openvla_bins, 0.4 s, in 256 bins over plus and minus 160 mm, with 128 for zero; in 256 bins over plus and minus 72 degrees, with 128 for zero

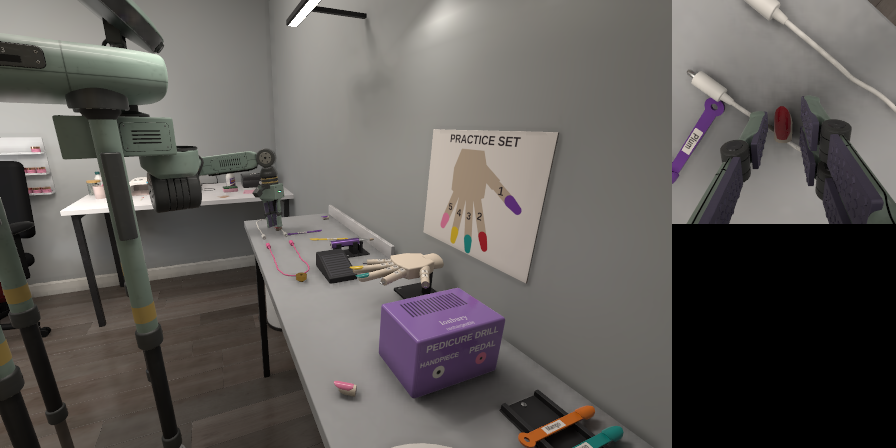R -234 -7 1215, 9 97 24, -84 -5 54, 26. Base. Camera 397, 1 -95 -30

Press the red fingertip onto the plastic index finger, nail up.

129 136 130 128 128 128 56 128 128 128
